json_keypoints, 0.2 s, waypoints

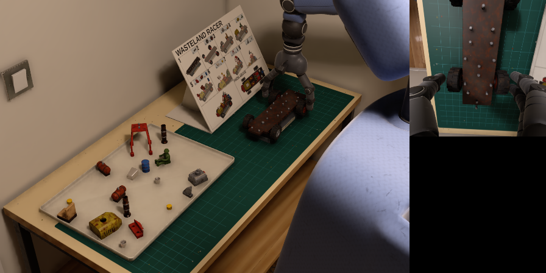R 848 -611 73, -1 0 -100, 96 27 -1, 139, tips 0 -81 176, 15 80 178, -15 80 178. Base. Camera -299 648 1151, 63 -50 -59, -62 -78 -1
{"arm": {"points": [848.7, -611.0, 193.0, 771.3, -632.4, 73.5, 924.6, -588.8, 72.6], "thumb": [0.0, -81.5, 176.5], "index": [15.2, 80.3, 178.0], "middle": [-15.2, 80.5, 178.3]}, "base": [0.0, 0.0, 0.000]}

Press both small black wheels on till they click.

{"arm": {"points": [838.9, -578.0, 216.2, 761.2, -599.4, 96.8, 914.5, -555.7, 95.7], "thumb": [0.0, -81.5, 176.4]}}
